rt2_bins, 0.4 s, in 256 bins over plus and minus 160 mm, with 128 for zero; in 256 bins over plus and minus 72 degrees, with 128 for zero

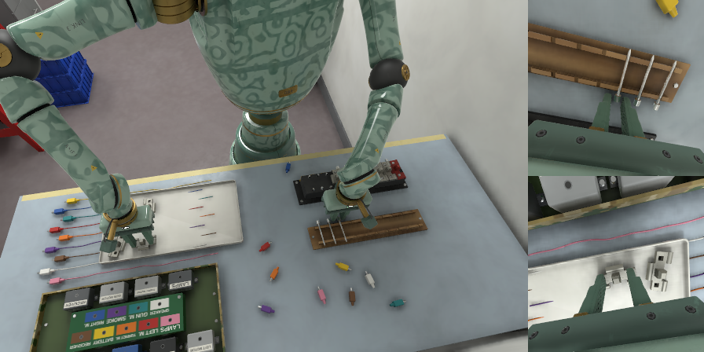R 316 -517 27, 14 -5 -99, -25 -97 1, 34. L 478 -3 22, 0 0 -100, -27 -96 0, 17. Base. Camera 699 -335 769, -48 23 -84, 43 90 0

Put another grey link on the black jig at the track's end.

0 128 128 128 128 128 128 255 128 128 128 128 128 128 255 128 128 128
